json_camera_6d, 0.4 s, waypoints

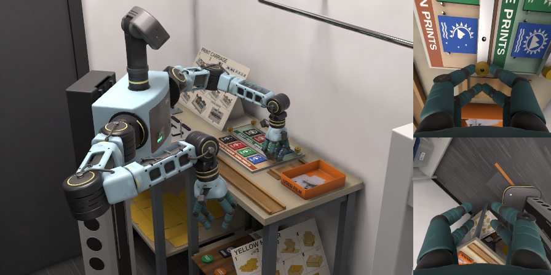R 29 220 1432, 18 90 39, -95 7 29, 30, tips 19 -23 131, 19 23 131, -19 23 131, -19 -23 131. L 266 75 2085, 2 90 44, 82 -26 50, 17, tips 19 17 131, 19 -17 131, -19 -5 127, -19 6 127. Base. Camera 1018, -2 -90 -44
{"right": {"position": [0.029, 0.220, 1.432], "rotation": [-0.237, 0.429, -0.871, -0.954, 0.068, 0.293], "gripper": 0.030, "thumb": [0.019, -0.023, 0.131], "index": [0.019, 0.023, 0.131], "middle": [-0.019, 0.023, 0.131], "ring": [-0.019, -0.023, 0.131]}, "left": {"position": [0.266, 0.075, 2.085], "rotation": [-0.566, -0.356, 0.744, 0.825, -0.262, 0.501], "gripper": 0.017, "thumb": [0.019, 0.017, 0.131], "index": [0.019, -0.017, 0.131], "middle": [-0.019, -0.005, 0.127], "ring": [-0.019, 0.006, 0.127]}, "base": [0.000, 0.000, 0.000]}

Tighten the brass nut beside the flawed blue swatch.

{"right": {"position": [0.028, 0.220, 1.432], "rotation": [-0.237, 0.431, -0.871, -0.954, 0.068, 0.293], "gripper": 0.031, "thumb": [0.019, -0.023, 0.131], "index": [0.019, 0.024, 0.131], "middle": [-0.019, 0.023, 0.131], "ring": [-0.019, -0.023, 0.131]}, "left": {"position": [0.246, 0.076, 2.083], "rotation": [0.480, -0.395, 0.783, 0.877, 0.197, -0.438], "gripper": 0.002, "thumb": [0.019, 0.000, 0.124], "index": [0.019, 0.008, 0.119], "middle": [-0.019, 0.006, 0.120], "ring": [-0.019, -0.005, 0.121]}, "base": [0.000, 0.000, -0.001]}
